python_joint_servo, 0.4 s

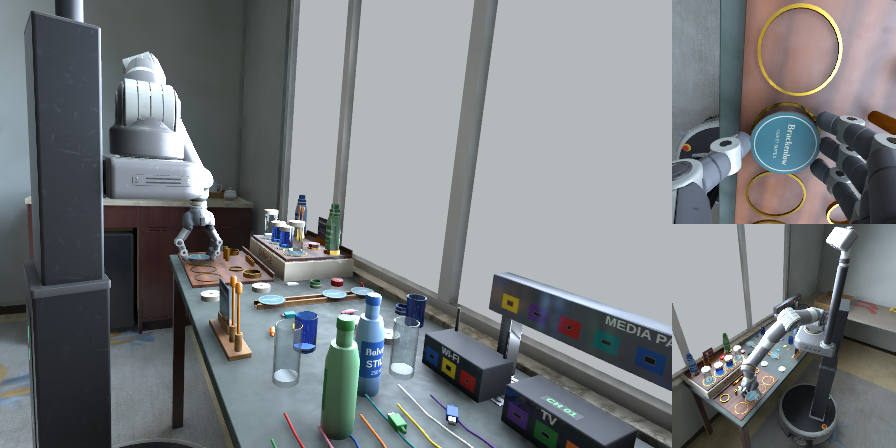R joints -79 64 -28 98 43 36 17, 365 449 44, 3 0 -100, 99 -14 3, 75, tips 0 -48 176, 30 43 178, 0 50 178, -30 43 178. Torso joints 878. Base. Camera -201 -937 421, 66 73 -15, 75 -66 8
arm.servo_j([-1.380, 1.120, -0.495, 1.716, 0.751, 0.623, 0.295])
arm.gripper.move(0.075)
arm.move_thumb(0.000, -0.048, 0.176)
arm.move_index(0.030, 0.043, 0.178)
arm.move_middle(0.000, 0.050, 0.178)
arm.move_ring(-0.030, 0.043, 0.178)
torso.move(0.878)
base.move(0.000, 0.000, 0.000)

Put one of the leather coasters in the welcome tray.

arm.servo_j([-1.373, 1.130, -0.489, 1.709, 0.756, 0.617, 0.292])
arm.gripper.move(0.060)
arm.move_thumb(0.000, -0.044, 0.176)
arm.move_index(0.030, 0.044, 0.178)
arm.move_middle(0.000, 0.042, 0.177)
arm.move_ring(-0.030, 0.044, 0.178)
